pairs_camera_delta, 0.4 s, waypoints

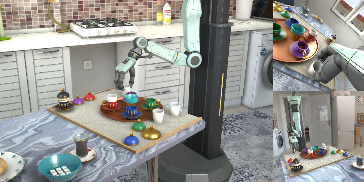R -60 -26 1910, -1 95 32, -75 21 -63, 45, tips 19 23 149, 31 87 150, 8 88 150, -13 48 78. Base. Camera 671, 0 -94 -33

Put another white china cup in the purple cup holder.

position x=+0 y=-19 z=-7 rotation rx=-0.1 ry=+0.0 rz=+0.1 grip=-15 thumb thumb_x=+1 thumb_y=+12 thumb_z=-2 index index_x=+0 index_y=-7 index_z=-1 middle middle_x=+0 middle_y=-4 middle_z=-1 ring ring_x=+0 ring_y=+0 ring_z=-5 | base forward=+0 left=+0 turn_left=+0.0
